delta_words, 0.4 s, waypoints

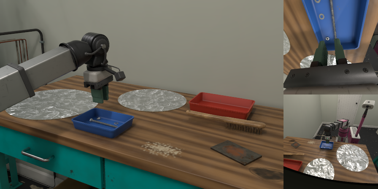R -138 334 986, 5 100 6, -47 8 -88, 20. Camera 436, 0 31 95, 100 -1 0

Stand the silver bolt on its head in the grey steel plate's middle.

R right 26 down 29 near 32 cw 1 tipleft 10
